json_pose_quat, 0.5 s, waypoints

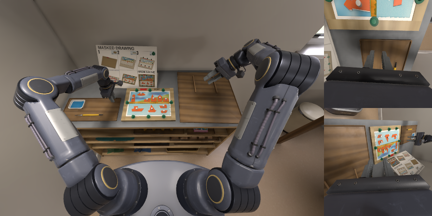R 559 -245 271, -1 64 -77, -1 77 64, 28. L 578 325 84, 0 0 -100, -100 6 0, 20. Base. Head 0 56. Camera 45 1 768, 56 0 -83, 0 -100 0
{"right": {"position": [0.559, -0.245, 0.271], "rotation": [0.002, 0.004, -0.940, -0.342], "gripper": 0.028}, "left": {"position": [0.578, 0.325, 0.084], "rotation": [0.002, -0.685, 0.728, 0.001], "gripper": 0.020}, "base": [0.000, 0.000, 0.000], "head": [0.001, 0.976]}

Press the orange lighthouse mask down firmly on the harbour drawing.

{"right": {"position": [0.560, -0.246, 0.271]}, "left": {"position": [0.622, 0.220, 0.077], "rotation": [0.000, -0.670, 0.742, -0.002]}, "head": [0.002, 0.976]}
